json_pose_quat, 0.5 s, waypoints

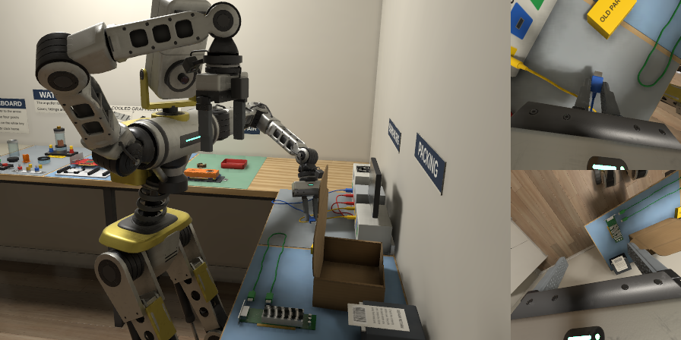R 369 -284 428, 0 0 -100, 0 100 0, 110. L 344 344 45, 25 -37 -90, -84 -54 -1, 19. Base. Camera 777 -997 596, -42 87 -27, 90 43 1
{"right": {"position": [0.369, -0.284, 0.428], "rotation": [0.000, 0.001, 1.000, 0.000], "gripper": 0.110}, "left": {"position": [0.344, 0.344, 0.045], "rotation": [0.106, 0.855, -0.465, 0.202], "gripper": 0.019}, "base": [0.000, 0.000, 0.000]}

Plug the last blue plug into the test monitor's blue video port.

{"right": {"rotation": [0.000, 0.000, 1.000, 0.000]}, "left": {"position": [0.389, 0.342, 0.083], "rotation": [0.042, 0.955, -0.168, 0.241], "gripper": 0.000}, "base": [0.000, 0.000, -0.001]}
